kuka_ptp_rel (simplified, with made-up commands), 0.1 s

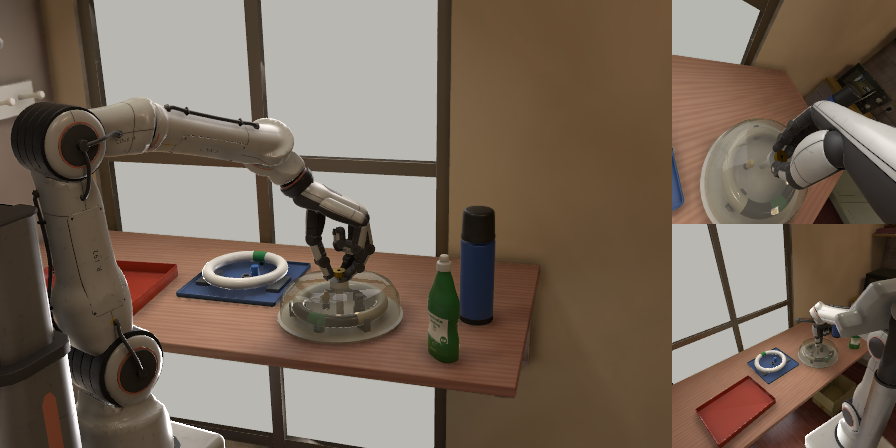R joints 13 -13 120 -43 53 34, 515 -165 871, -3 -1 -100, 69 -72 -1, 15, tips 22 47 177, 35 83 179, 8 83 178, -14 57 83, -30 57 76. Torso joints 278. Base. Camera -749 -806 1433, 85 43 -31, 44 -90 -3

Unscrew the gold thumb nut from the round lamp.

PTP_REL {A1 2.10, A2 -0.55, A3 0.47, A4 6.86, A5 -2.78, A6 -9.67}
GRIP(0.2)
SET_little({little_x -0.3, little_y 0.5, little_z -0.9})
